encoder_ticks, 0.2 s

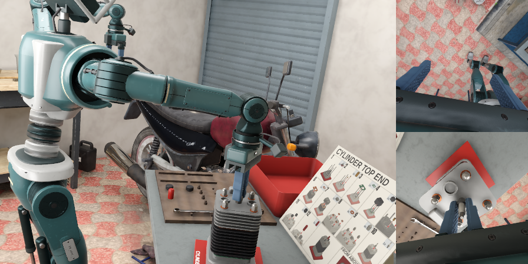R joints 63 110 -71 86 -81 83 -141, 245 -661 205, 0 -1 -100, -88 -48 0, 15. L joints -9 120 26 112 123 -92 32, 356 348 370, 0 0 -100, 0 -100 0, 110. Torso joints 484. Base. Camera -396 -1345 592, 57 78 -26, 82 -56 12
2760,3295,1237,3029,1129,2993,444,15,1944,3414,2347,3323,3450,1002,2414,110,484,0,0,2048

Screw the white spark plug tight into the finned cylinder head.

2759,3295,1239,3029,1127,2995,758,10,1945,3414,2347,3322,3450,1001,2414,110,484,0,0,2048
